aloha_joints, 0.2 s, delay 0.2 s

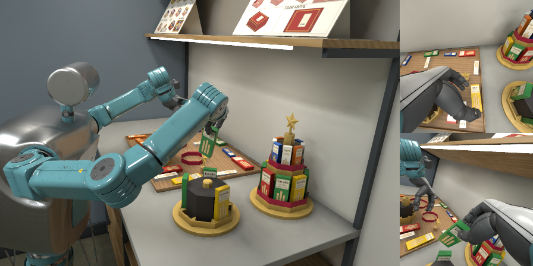R joints 116 33 -62 67 120 -73 -8, 606 -94 296, -12 49 -87, 57 75 34, 11, tips 15 34 124, 21 60 126, 4 61 125. L joints 130 36 -77 109 94 -103 134, 510 108 214, 6 -52 -85, -60 -71 38, 61, tips 15 -9 124, 21 -85 126, 4 -85 126. Torso joints 161. Base. Camera 527 -943 568, 5 95 -32, 100 -4 3
[2.265, 0.627, -1.350, 1.904, 1.637, -1.791, 2.345, 0.64, 0.015, -0.009, 0.124, 0.021, -0.085, 0.126, 0.004, -0.085, 0.126, 2.031, 0.576, -1.087, 1.176, 2.094, -1.276, -0.135, 0.12, 0.015, 0.034, 0.124, 0.021, 0.060, 0.126, 0.004, 0.061, 0.125, 0.161, 0.000, 0.000, 0.000]

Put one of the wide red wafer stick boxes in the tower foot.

[2.371, 0.583, -1.587, 1.808, 1.784, -1.823, 2.451, 0.64, 0.015, -0.008, 0.124, 0.021, -0.084, 0.125, 0.004, -0.085, 0.126, 2.143, 0.553, -1.233, 1.160, 1.922, -1.283, 0.126, 0.00, 0.015, 0.044, 0.121, 0.021, 0.052, 0.123, 0.004, 0.057, 0.123, 0.160, 0.000, 0.000, 0.000]
